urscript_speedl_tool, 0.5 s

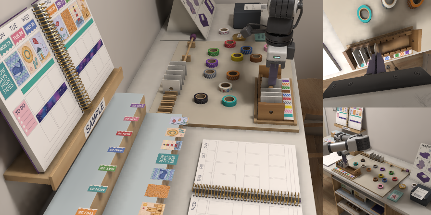R 265 552 977, -2 99 11, 24 -10 96, 2. Camera 647, -4 53 84, 100 8 0

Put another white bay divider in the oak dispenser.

speedl(in_tool([-0.001, 0.001, 0.008, 0.00, 0.02, 0.00]), a=5)
rq_move(254)
